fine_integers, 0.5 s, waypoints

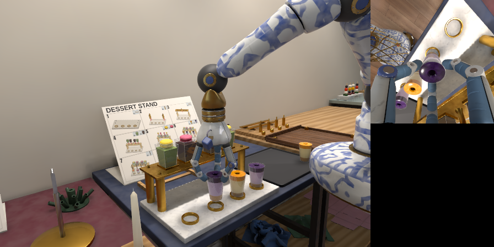R 301 437 116, 0 -1 -100, 99 12 0, 43, tips 0 -29 146, 25 15 146, -26 14 146. Base. Camera -156 869 399, 78 -58 -22, -60 -80 -4
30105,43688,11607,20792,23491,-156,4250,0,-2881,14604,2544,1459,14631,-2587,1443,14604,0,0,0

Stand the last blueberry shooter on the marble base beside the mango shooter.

30049,43668,10324,20912,23639,99,2791,0,-2277,14393,1653,934,14307,-1726,975,14292,2,2,0
